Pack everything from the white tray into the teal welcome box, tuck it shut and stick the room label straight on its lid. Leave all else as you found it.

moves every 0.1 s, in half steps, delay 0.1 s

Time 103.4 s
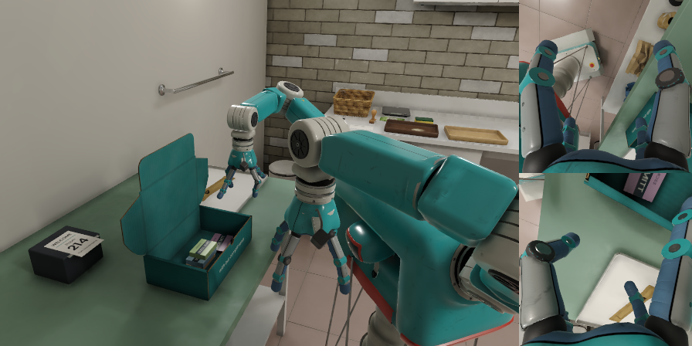C523 R489617502500600499425501566080t500453624i593500611m500546623r405500610e525564565 L521593377500600500428500430126t500573623i573500623m500427623r427500623e562542317

R494496623500530500500i502500498
R479498620500530500500
R468498614502530499500i502500498
R450498606502528499500i504500496
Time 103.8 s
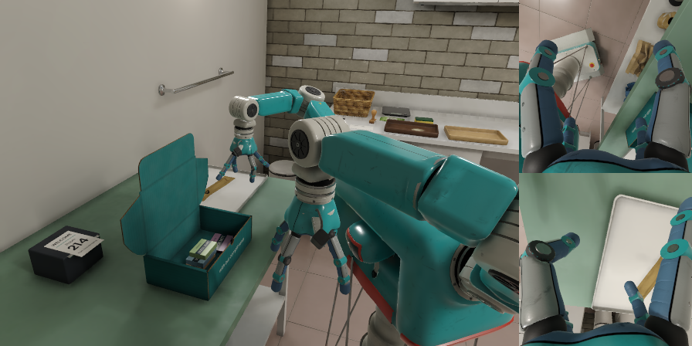C523 R487617529500600499443501582080t500453624i592500612m500546623r405500610e544569574 L521593377500600500428500430126t500573623i573500623m500427623r427500623e562542317

R433498600502526499500
R419498589503524501500
R414498576503522501500
R428496557501516502500
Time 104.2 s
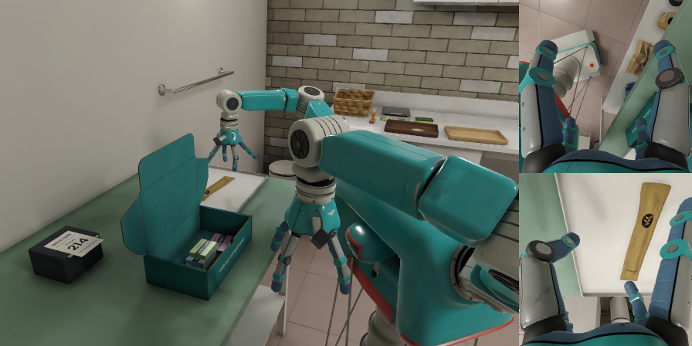C523 R473618551501600500461501592080t500453624i592500612m500546623r405500610e541569574 L521593376500600500428500430126t500573623i573500623m500427623r427500623e562542317

R446496541501510502500
R472496522
R491498506
hold
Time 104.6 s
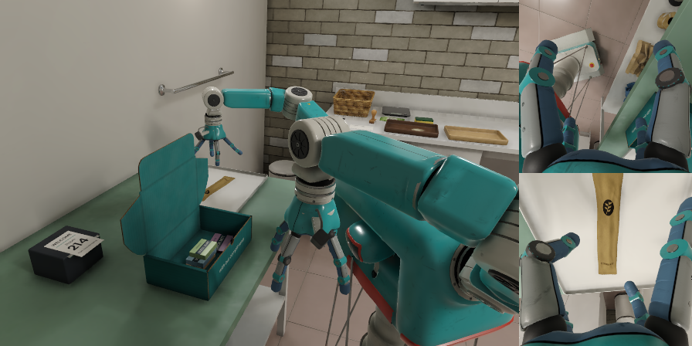C523 R461617560501600500469501595080t500453624i592500612m500546623r405500610e532569571 L521593376500600500428500430126t500573623i573500623m500427623r427500623e562542317

hold
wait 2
Rt500499500i503500497m500502500r499500499
Rt500492501i498500501m500508501r504500503
Rt500486502i490500507m500517502r513500509
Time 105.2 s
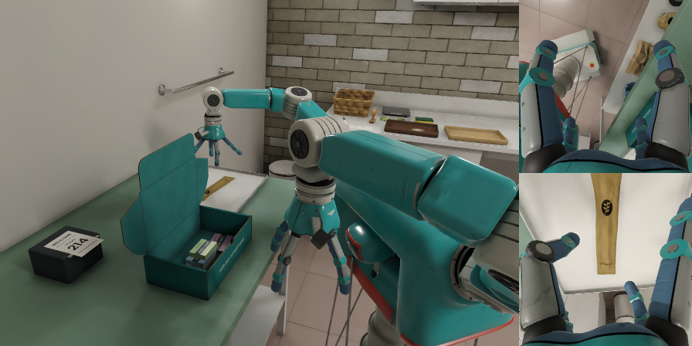C523 R460618560500600500469500595084t500451624i591500613m500548624r407500611e532569571 L521593376500600500428500430126t500573623i573500623m500427623r427500623e562542317

Rt500478500i484500509m500522500r518500511
Rt500484499i486500507m500519498r516500508
Rt500489498i491500503m500511498r509500503
hold
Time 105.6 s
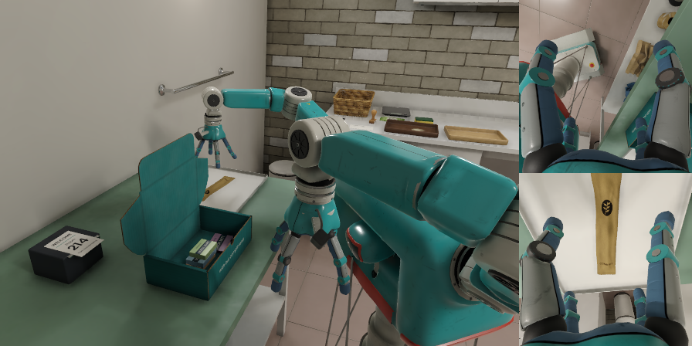C523 R460617560500600500469500595125t500431624i573500624m500569624r427500624e532569571 L521593376500600500428500430126t500573623i573500623m500427623r427500623e562542317

Rt500497499
hold
R502502499t500509500i493500500m500491500r507500500
R500512500t500512500i488500500m500488500r512500500
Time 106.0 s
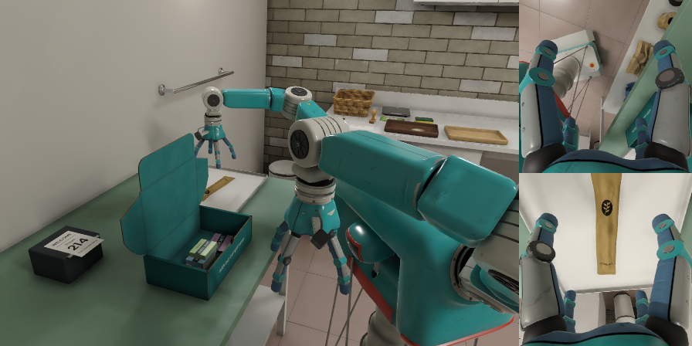C523 R460618560500600500469500595126t500429623i570500623m500571624r430500623e532569571 L521593376500600500428500430126t500573623i573500623m500427623r427500623e562542317

R500522500t500511500i488500500m500489500r512500500
R499528498500498500500t500508499i490500499m500490499r510500499
R499532496t500506500i489500500m500489500r511500500
R497536497500498500500t500505500i496500500m500496500r504500500
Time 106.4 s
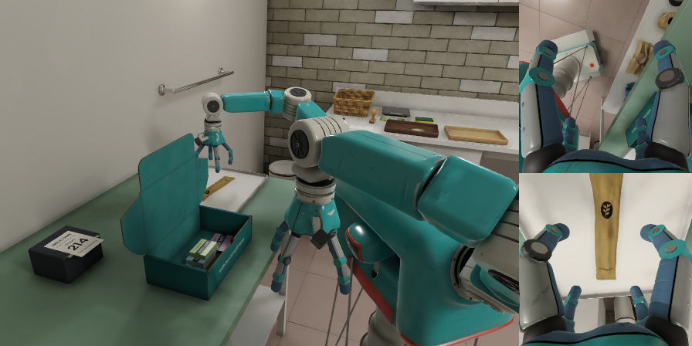C523 R460623560500600500469500595103t500442623i557500623m500558623r443500623e532570571 L521593376500600500428500430126t500573623i573500623m500427623r427500623e562542317

R497538497t500506500i495500500m500495500r505500500
R499536498t500502500i498500500m500498500r502500500
R500532500t500499500i493500500m500493500r507500500
R500528500t500499500i498500500m500498500r502500500
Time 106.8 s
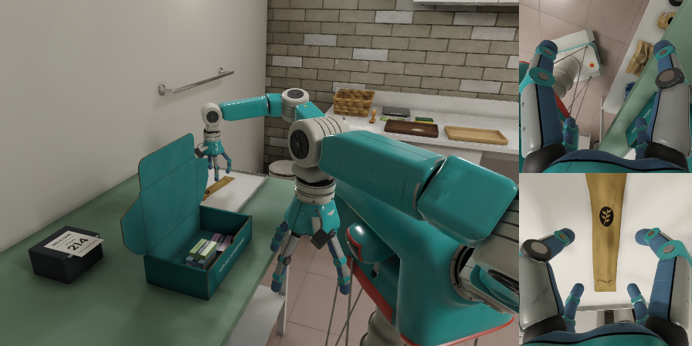C523 R459632559500600500468500595092t500447623i552500623m500552623r448500623e531571571 L521593376500600500428500430126t500573623i573500623m500427623r427500623e562542317

R500526500500498500500t500501500i498500500m500498500r502500500
R502524499t500506500i495500500m500495500r505500500
R502522499t500502500i499500500m500499500r501500500
R503522501t500502500i502500500m500501500r498500500
